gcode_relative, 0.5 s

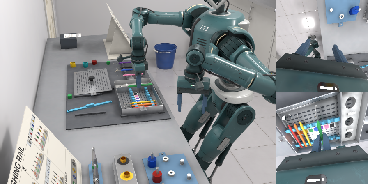R 418 32 85, -1 0 -100, 1 -100 0, 9. L 293 442 172, 0 0 -100, 94 -34 0, 75. Base. Camera 660 1443 785, -15 -88 -46, -99 17 -1

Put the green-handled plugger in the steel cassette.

T1 G91 G1 X1.3 Y44.0 Z-34.8 A0.0 B0.0 C0.0 S5.9
